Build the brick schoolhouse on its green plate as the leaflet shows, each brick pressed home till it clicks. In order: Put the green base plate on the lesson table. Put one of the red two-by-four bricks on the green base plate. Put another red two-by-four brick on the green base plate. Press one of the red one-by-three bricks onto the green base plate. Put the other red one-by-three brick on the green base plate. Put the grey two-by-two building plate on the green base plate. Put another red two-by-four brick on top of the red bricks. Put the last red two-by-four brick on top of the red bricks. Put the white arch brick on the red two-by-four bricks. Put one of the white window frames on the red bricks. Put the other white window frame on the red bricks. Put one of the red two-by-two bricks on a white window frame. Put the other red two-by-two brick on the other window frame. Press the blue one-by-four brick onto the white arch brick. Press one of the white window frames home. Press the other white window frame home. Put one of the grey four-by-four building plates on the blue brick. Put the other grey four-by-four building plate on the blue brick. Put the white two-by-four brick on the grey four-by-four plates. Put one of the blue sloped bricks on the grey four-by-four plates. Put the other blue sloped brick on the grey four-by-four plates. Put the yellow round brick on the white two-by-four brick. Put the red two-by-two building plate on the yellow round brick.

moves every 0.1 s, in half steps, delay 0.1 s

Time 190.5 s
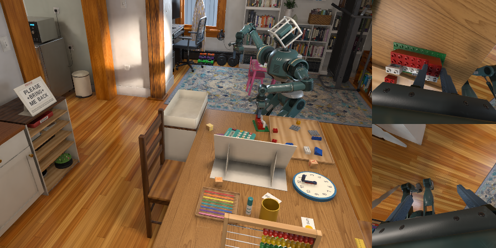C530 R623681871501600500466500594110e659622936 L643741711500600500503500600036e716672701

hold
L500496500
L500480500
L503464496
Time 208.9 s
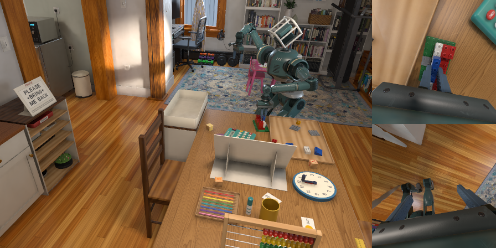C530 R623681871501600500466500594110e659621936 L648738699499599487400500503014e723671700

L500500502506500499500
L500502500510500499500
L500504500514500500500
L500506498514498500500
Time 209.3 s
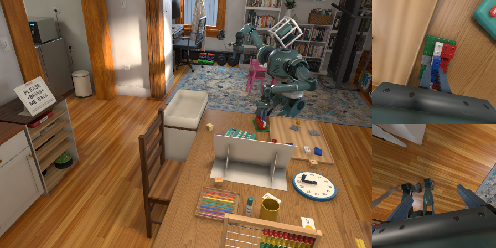C530 R623681871501600500466500594110e659621936 L648738699500600493400500503014e723671700

L500506498510500499500
L500510498506500499500
L500512498
hold
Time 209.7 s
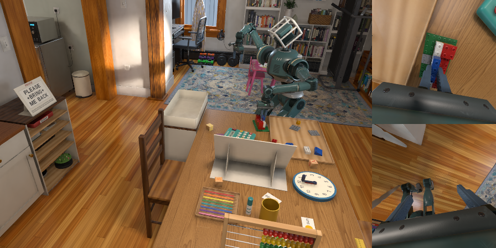C530 R623681871501600500466500594110e659621936 L648738699500600499400500503014e723671700

L502514498
hold
hold
L502506498
L502498498
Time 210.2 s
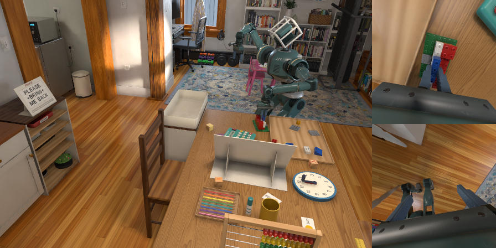C530 R623681871501600500466500594110e659621936 L648738699500600499400500503014e723672700

L500490498
L500484500
hold
L500496500
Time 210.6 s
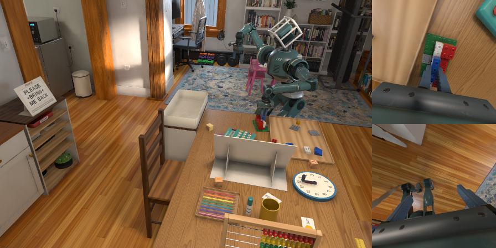C530 R623681871501600500466500594110e659622936 L648736699500600500400500503014e723671700

hold
hold
hold
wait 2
L500500500494500501500
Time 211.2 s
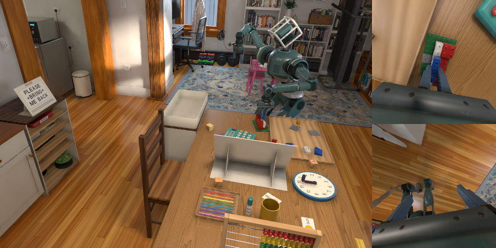C530 R623681871501600500466500594110e659621936 L648735699500600500400500503014e723671700

L500500500486500500500
L500500500484500500500
L500500500484500500500
L500506498490500501500
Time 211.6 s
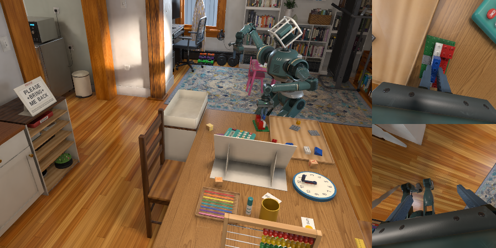C530 R623681871501600500466500594110e659621936 L648736699500600490400500503014e723671700

L500512500
hold
L500504500
L499502504
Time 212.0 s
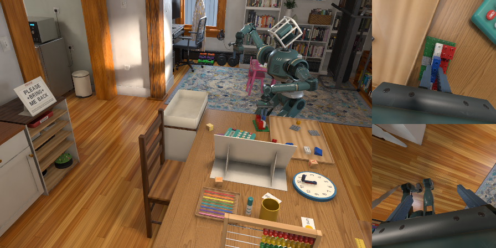C530 R623681871501600500466500594110e659621936 L648737699500599487400500503014e723671700

L501502506
L501502504502500500500
L500502500506500501500
L500502500512500500500
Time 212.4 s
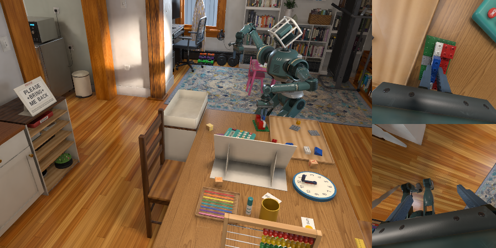C530 R623681871501600500466500594110e659621936 L649738700499599488400500503014e723671700

L500504500514500498500
L500504498514500500500
Re500500500 L498504500510500501500e500494500
L500508498506500501500
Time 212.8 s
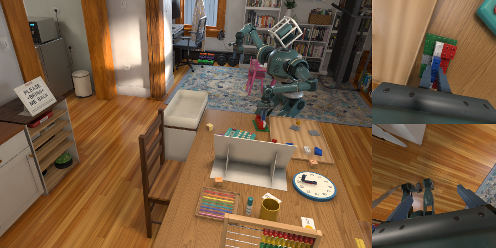C530 R623681871501600500466500594110e659621936 L648738699499600498400499503014e723672700

L500512498
hold
hold
L500498498
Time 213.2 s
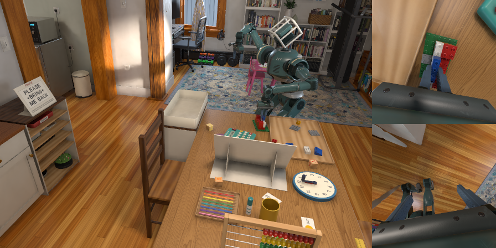C530 R623681871501600500466500594110e659621936 L648738699499600499400500503014e723671700

L500486498
L500484500
hold
hold
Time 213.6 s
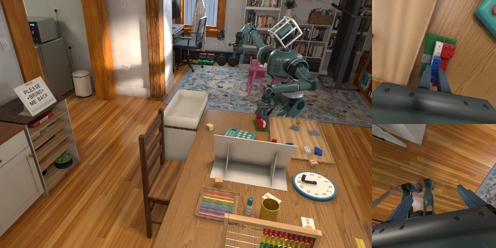C530 R623681871501600500466500594110e659622936 L649736699499600500400499503014e723671700

hold
L500500500
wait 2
L500500498494500499500
L500498498486500500500
L500498500482500500500
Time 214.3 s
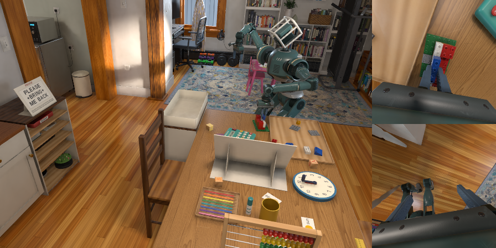C530 R623681871501600500466500594110e659621936 L649736699500600497400500503014e723670700

L500500500484500500500
L500506500
L500512500
L500510500
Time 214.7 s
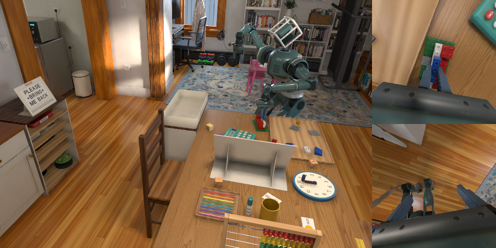C530 R623681871501600500466500594110e659621936 L649736699500599488400500503014e723670700

L500506500
L501502504
L501500506
L499500504502500500500
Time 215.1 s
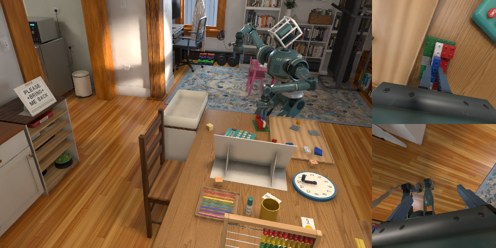C530 R623681871501600500466500594110e659621936 L649737700500599488400500503014e723671700

L500502500506500501500
L500504500510500499500
L500504498514498500500
L500504500514500500500
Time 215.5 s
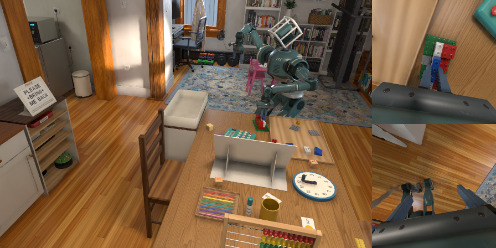C530 R623681871501600500466500594110e659621936 L649738700500600493400500503014e723671700

L500504500510500499500
L500508500
L500512498
hold
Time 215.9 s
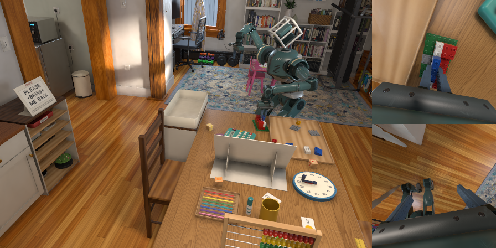C530 R623681871501600500466500594110e659621936 L648738700500600499400500502014e723671700

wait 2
L502498500
L502486500
L500484500
hold
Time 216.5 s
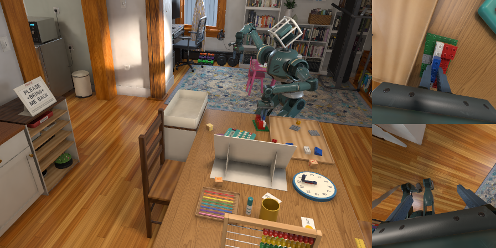C530 R623681870501600500466500594110e659622936 L649737699500600500400500502014e723671700

hold
hold
hold
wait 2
L500500498494500499500
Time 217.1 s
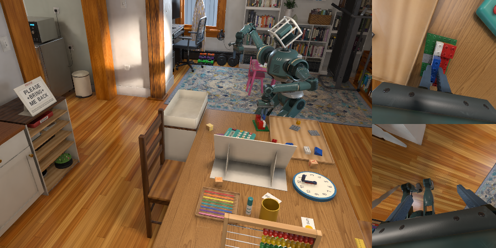C530 R623681871501600500466500594110e659621936 L649736700500600499400500502014e723671700

L498498498488500500500
L498498500484500502500
L500498500484500500500
L500506498490500501500
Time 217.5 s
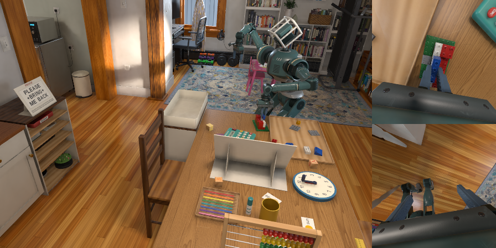C530 R623681871501600500466500594110e659621936 L648736699499600490400500503014e723671700

L500512500
L502510500
L500504500
L500502502
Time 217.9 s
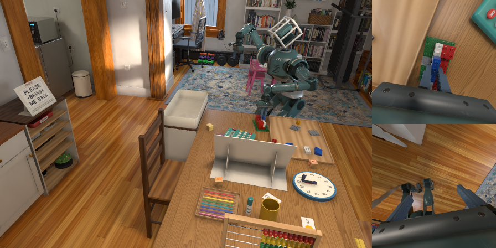C530 R623681871501600500466500594110e659621936 L649737699499599487400500503014e723671700

L499502506
L499500506502500498500
L500500502506500499500
L500504500512500500500
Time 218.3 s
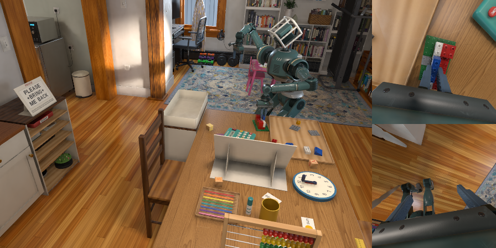C530 R623681871501600500466500594110e659621936 L648737700500599489400500503014e723671700

L500506498514498500500
L500504498512498500500
L500504500510500499500
L502508500
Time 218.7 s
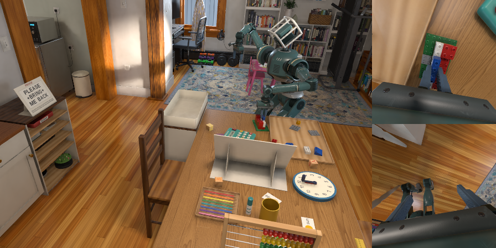C530 R623681871501600500466500594110e659621936 L648738700500600498400500502014e723671700

L502510498
L502512498
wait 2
L500498498
L500484498
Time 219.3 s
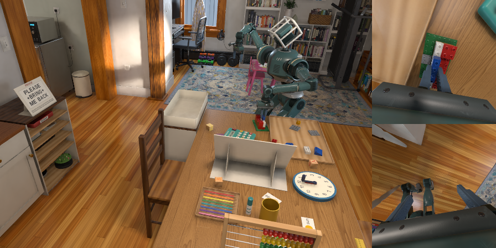C530 R623681871501600500466500594110e659621936 L648738700500600498400500502014e723672700

L500482500502500500500
hold
hold
hold
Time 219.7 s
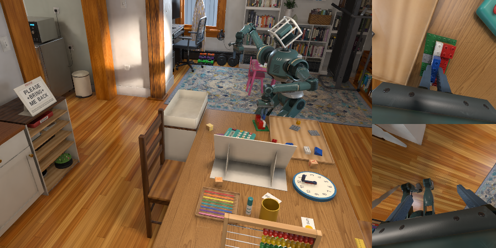C530 R623681871501600500466500594110e659622936 L649736700500600500400500502014e723671700

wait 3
L500500500494500501500
L500500500486500500500
L500498498482500500500
L500500498484500500500e498492502
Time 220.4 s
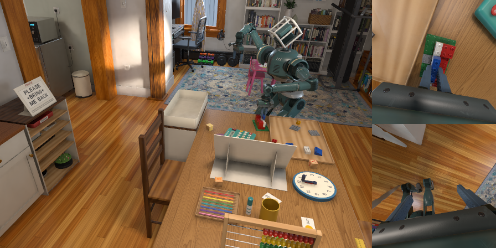C530 R623681871501600500466500594110e659621936 L649736700500600495400500502014e723671700

L500506498
L500510500
L500510500
L500506502
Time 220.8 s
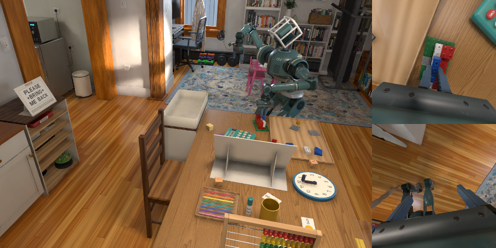C530 R623681871501600500466500594110e659621936 L649737700500599488400500502014e723670700

L499502504
L501500506
L499500504502500500500
L500502502506500501500
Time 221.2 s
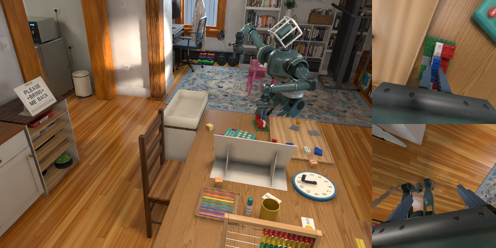C530 R623681871501600500466500594110e659621936 L649737700500599488400500502014e723670700

L500504500510500499500
L500504498514500500500
L500504500514500500500
L500506498510500499500
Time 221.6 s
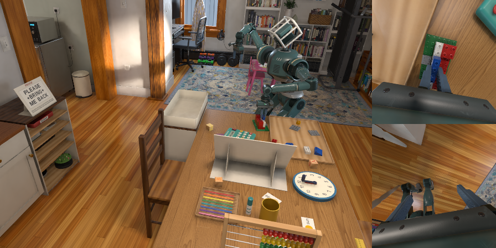C530 R623681871501600500466500594110e659621936 L648738701500600495400500502014e723671700

L500508498
L500510498502500500500
hold
L502512498
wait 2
L500498498
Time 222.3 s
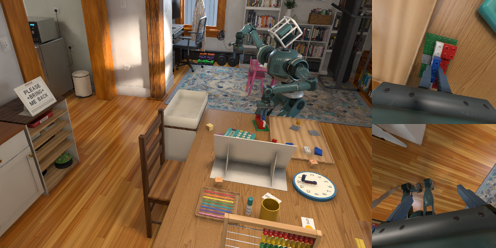C530 R623681871501600500466500594110e659621936 L648738700499600499400499502014e723671700

L500486498
L500484500
hold
hold
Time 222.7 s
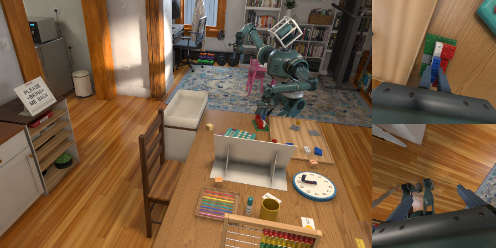C530 R623681871501600500466500594110e659621936 L649736700500600500400500502014e723671700

hold
hold
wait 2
L500498500494500499500
L500498500486498500500
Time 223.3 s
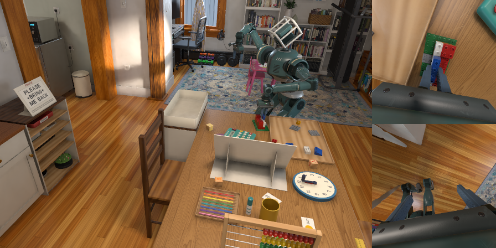C530 R623681871501600500466500594110e659621936 L649736700500600499400500502014e723671700

L500498498482498500500
L500500498484500500500
L500506500
L500512500
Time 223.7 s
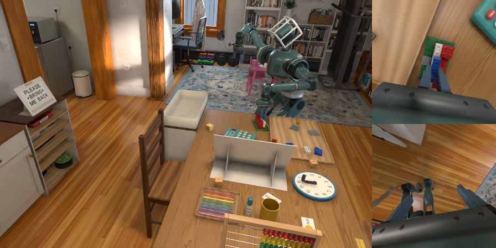C530 R623681871501600500466500594110e659621936 L649736700500599488400500501014e723670700

L500510500500500500500
L500506500
L499502504
L501500506
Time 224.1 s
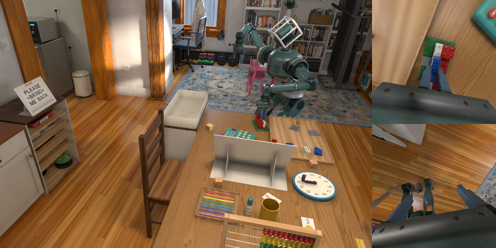C530 R623681871501600500466500594110e659621936 L649737700500599488400500501014e723671700

L499500504502500500500
L500502502506500501500
L500504500510500499500
L500504498514500500500
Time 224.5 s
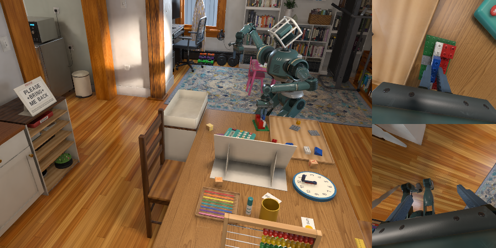C530 R623681871501600500466500594110e659621936 L649738701500600491400500501014e723671700

L500504500514500500500
L500504500510500499500
L500506500506500499500
L500510498
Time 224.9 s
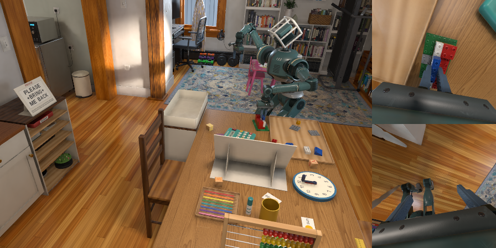C530 R623681871501600500466500594110e659621936 L648738701500600499400500501014e723671700

hold
L502512498
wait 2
L502496500
L502484500
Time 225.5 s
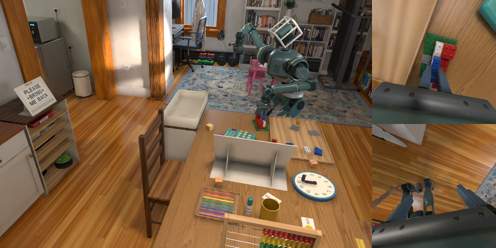C530 R623681871501600500466500594110e659621936 L648738701500600499400500501014e723672700

L500484498
L500492500
hold
hold
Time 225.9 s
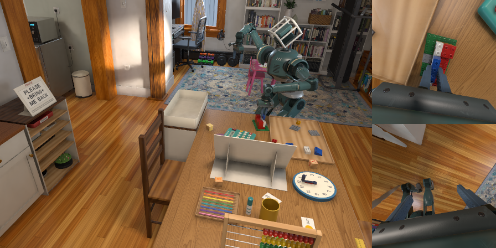C530 R623681871501600500466500594110e659621936 L649736701500600500400500501014e723671700

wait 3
L500500500494500501500
L500500500486500500500
L500500498482500500500
L498500500484500500500
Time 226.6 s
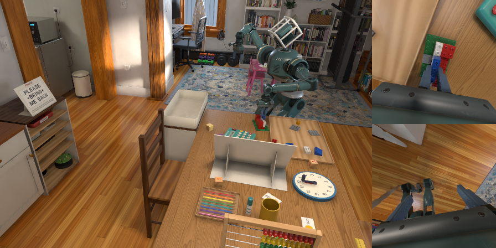C530 R623681871501600500466500594110e659621936 L649736701500600495400500501014e723671700

L498506500e498494502
L500512500e500496500
L500510500e500500500
hold
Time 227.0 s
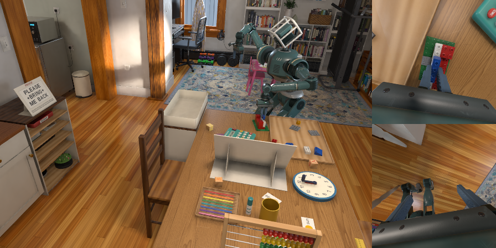C530 R623681871501600500466500594110e659621936 L649737701500599488400500501014e723670700

L499502504
L501502506
L501502504502500500500
L500502502506500501500
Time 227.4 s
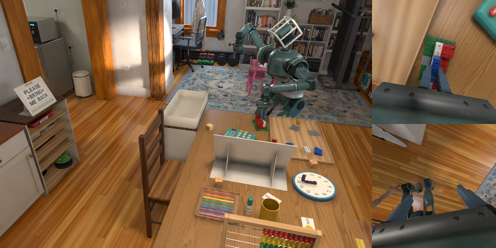C530 R623681871501600500466500594110e659622936 L649737701500599488400500501014e722670700

L500502500510500499500
L500504500514500500500
L500504498514498500500
L500504498510498501500
